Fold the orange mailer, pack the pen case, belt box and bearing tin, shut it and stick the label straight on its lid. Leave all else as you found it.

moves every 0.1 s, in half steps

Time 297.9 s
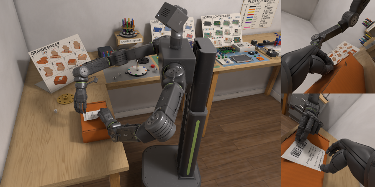C535 R424700494500600493506493400036t512515605i517564605m504564605r489564603l477566592e468662577 L449705493455555570531584455000t513468604i520458605m505457605r491465550l482466545e519655415

R518518484e504498491
R512510492e501498492 L505500498
L504498502500502500500
hold
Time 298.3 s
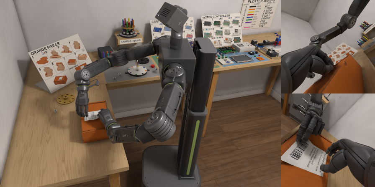C535 R427703492501600494507494400036t512515605i517564605m504564605r489564603l477566592e468661576 L450705492457555572530584454000t513468604i520458605m505457605r491465550l482466545e519654415

hold
R501506503
R501516503
R503522503e502502496
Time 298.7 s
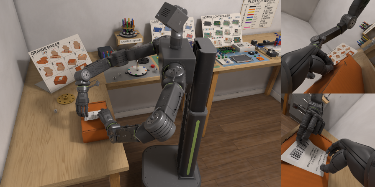C535 R426704492501600493507493400036t512515605i517564605m504564605r489564603l477566592e468662576 L450705492457555572529584454000t513468604i520458605m505457605r491465550l482466545e519654415

R503522503e501498498
R503518503e501496498
R504516502e501498494
R504514502
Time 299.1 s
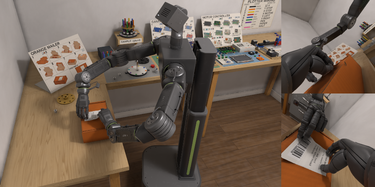C535 R427706492500600494507493400036t512515604i517564605m504564605r489564603l477566592e468661576 L450705492457555572529584454000t513468604i520458605m505457605r491465550l482466545e519654415

hold
hold
Rt502499500 Lt500496499m500501499
R501512503 Lt500499500i500501500m500501500
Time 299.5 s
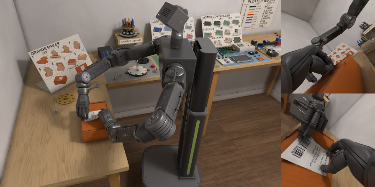C535 R427707492500600494507494400036t512515604i517564605m504564605r489564603l477566592e468660575 L450705492457555572529584454000t512468604i520458605m505457605r491465550l482466545e519654415

Rt502500501 Lt500501500i500499500m500499500
Lt500501500i500498500m500499500
Lt500502500i500497500m500498500
Rt502499501 Lt500503500i500497500m500497500
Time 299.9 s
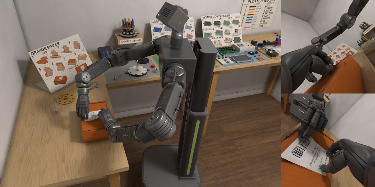C535 R427706492500600494507494400036t512515604i517564605m504564605r489564603l477566592e468660575 L450705492457555572529584454000t512469604i520456605m505456605r491465550l482466545e519654415

Lt500507500i500492500m500492500r500500501
Lt500508500i500492500m500491500r500501502l500500501
Rt503499501 Lt500508500r500501504
Lt500506500m500497500l500500501
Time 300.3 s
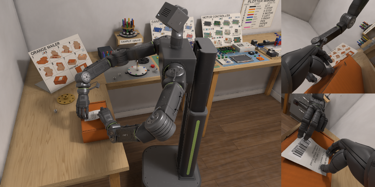C535 R427706492500600494507494400035t512516604i517564605m504564605r489564603l477566592e468660575 L450705492457555572529584454016t512476604i520448605m505448605r491465552l482466546e519654415

L503498499t501505500r500501503l500500501
L512498492r500500502l500500501
Rt503498501 L522498486l500500501
L530496478r500500501l500500501
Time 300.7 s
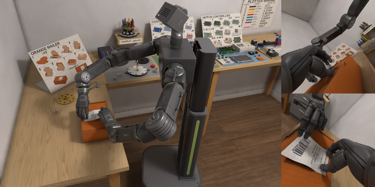C535 R426706492500600494507494400035t513516605i517564605m504564605r489564603l477566592e468660575 L451705491457555572529584454018t512477604i520447605m505447605r491466555l482466547e521654415

R504512502 L531494475l500500501
R502504501t502497500 L533488460
R503494503 L537478442498500499500t500501501
R513486506 L537464418495498498500t500496500
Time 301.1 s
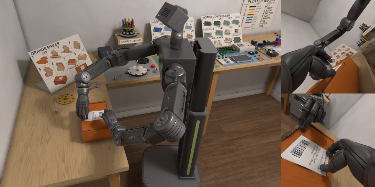C535 R427706492501600494507494400036t513515605i517564605m504564605r489564603l477566592e468660575 L457703484457555572529584454021t513480604i520447605m505447605r491466555l482466548e530653412

R525480509 L533454403493494497500t500494500l500501501
R540482514t499501500 L528444394491492496500
R547492517 L524442390489492495500
R545506516t498502500 L520440388487492494500l501500501
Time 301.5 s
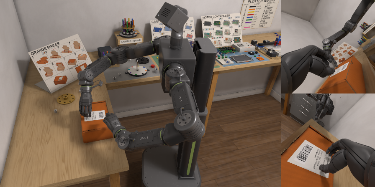C535 R432704493500600494507494400037t514514605i517564605m504564605r489564603l477566592e467660582 L462695467456559567533580451015t513475604i520447605m505447605r491466555l481467549e548650411

R534516511 L517444396487492494500l501500501
R521522507 L513460427
R509524504 L508478462497496497500l500501500
R505516502
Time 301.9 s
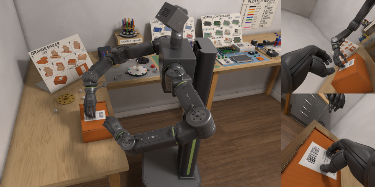C535 R436707495500600493507493400036t512515605i517564605m504564605r489564603l477566592e467662586 L464688452455564562537576447015t513475604i520447605m505447605r491466555l482467550e557648413

hold
R502502501t501499500
R502492501
R512484503
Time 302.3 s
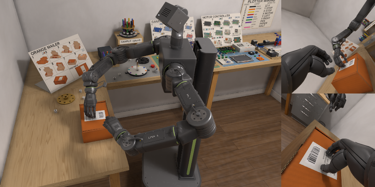C535 R436707495501600494507494400036t512516604i517564605m504564605r489564603l477566592e467662586 L464687452455565562538576448015t513475604i520447605m505447605r491466555l482467550e557648413

R523478508e495484520
R538482513
R547492517 L505498504
R546506514
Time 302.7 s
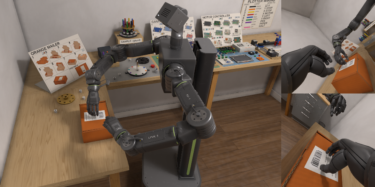C535 R441704496500600493507493400036t513515604i517564605m504564605r489564603l477566592e466660590 L464687452455564562538576448015t513475604i520447605m505447605r491466555l482467550e558648413

R534516511 L501500503
R521522507
R510524502
hold
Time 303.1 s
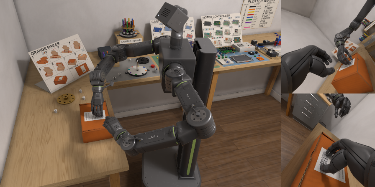C535 R445707497500600493507493400036t513515604i517564605m504564605r489564603l477566592e466661593 L464688452455564562538576448015t513475604i520447605m505447605r491466555l482467550e557648413

hold
R501496503
R499480506t501500500
R498462530
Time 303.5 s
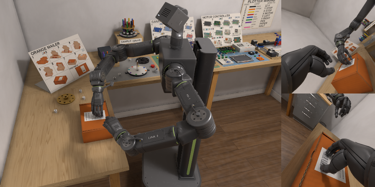C535 R445706497501600494507494400036t513515604i517564605m504564605r489564603l477566592e466661593 L464688452455564562538576448015t513475604i520447605m505447605r491466555l482467550e557648413

R493450558
R491446593e502470582
R486446614
R482448626
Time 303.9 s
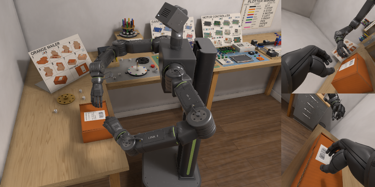C535 R444698510500600493507493400036t513515604i517564605m504564605r489564603l477566592e466657605 L464687452455564562538576448015t513475604i520447605m505447605r491466555l482467550e557648413

R482448628
R483448629
R484450622
R491464588e525484562
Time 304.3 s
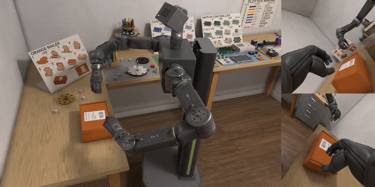C535 R440689531500600493507493400036t513515604i517564605m504564605r489564603l477566592e471654623 L464688452455564562538576448015t513475604i520447605m505447605r491466555l482467550e557648413

hold
R500494515
hold
hold
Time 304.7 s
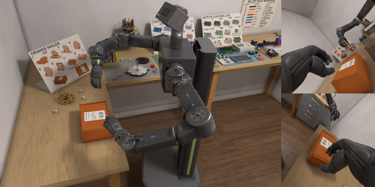C535 R439687537501600493507493400036t513515604i517564605m504564605r489564603l477566592e473653627 L464688452455564562538577448015t513475604i520447605m505447605r491466555l482467550e557647413

R501498503
hold
hold
hold
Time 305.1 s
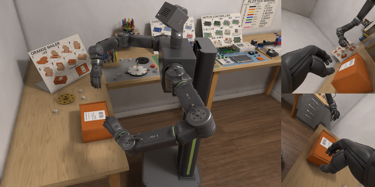C535 R439687537501600493507493400036t513515604i517564605m504564605r489564603l477566592e473652627 L464687452455564562538576448015t513475604i520447605m505447605r491466555l482467550e557647413

hold
hold
hold
hold
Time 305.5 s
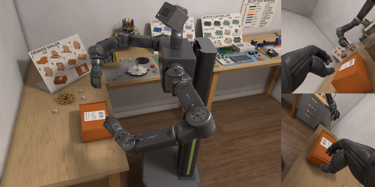C535 R439687537501600493507493400036t513515604i517564605m504564605r489564603l477566592e472652626 L464688452455564562538576448015t513475604i520447605m505447605r491466555l482467550e557647413

hold
hold
hold
hold
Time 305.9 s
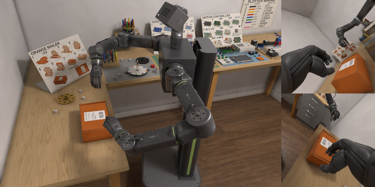C535 R439687537501600493507493400036t513515604i517564605m504564605r489564603l477566592e472652626 L464688452455564562538576448015t513475604i520447605m505447605r491466555l482467550e557647413

done
